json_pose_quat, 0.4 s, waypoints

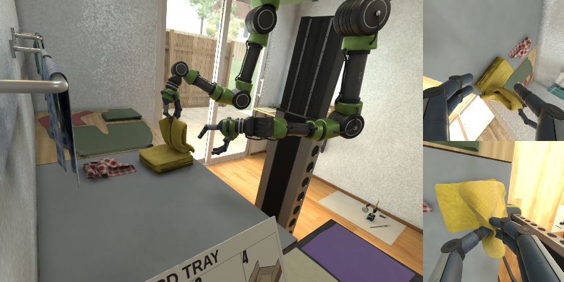R 435 -360 1065, -24 -4 -97, -96 -16 24, 0, tips 0 -11 144, 12 1 145, -12 4 147. L 432 -60 1042, 34 -60 -72, 60 -45 66, 69, tips 0 44 145, 12 -42 147, -12 -43 146. Base. Camera 959 606 1382, -59 -72 -36, -80 59 12
{"right": {"position": [0.435, -0.360, 1.065], "rotation": [0.093, 0.759, -0.640, -0.078], "gripper": 0.000, "thumb": [0.000, -0.011, 0.144], "index": [0.012, 0.001, 0.145], "middle": [-0.012, 0.004, 0.147]}, "left": {"position": [0.432, -0.060, 1.042], "rotation": [0.371, 0.851, 0.371, 0.036], "gripper": 0.069, "thumb": [0.000, 0.044, 0.145], "index": [0.012, -0.042, 0.147], "middle": [-0.012, -0.043, 0.146]}, "base": [0.000, 0.000, 0.000]}

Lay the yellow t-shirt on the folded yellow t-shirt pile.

{"right": {"position": [0.549, -0.341, 0.960], "rotation": [0.181, 0.741, -0.629, -0.153], "thumb": [0.000, 0.018, 0.126], "index": [0.012, -0.019, 0.132], "middle": [-0.012, -0.022, 0.132]}, "left": {"index": [0.012, -0.043, 0.147]}}
